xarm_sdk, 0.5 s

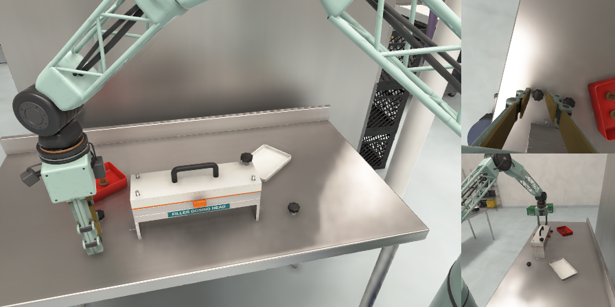R 854 -367 890, 0 0 -100, 12 -99 0, 45. Base. Camera 674 234 1505, -19 -80 -57, -97 23 1
arm.set_servo_cartesian([854.4, -367.5, 890.3, -180.0, 0.2, 6.7])
arm.set_gripper_position(217)
base.move(0.0, 0.0, 0.0)

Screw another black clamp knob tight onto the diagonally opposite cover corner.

arm.set_servo_cartesian([854.8, -367.7, 881.7, -180.1, 0.0, 6.7])
arm.set_gripper_position(24)
base.move(-0.1, 0.0, 0.0)
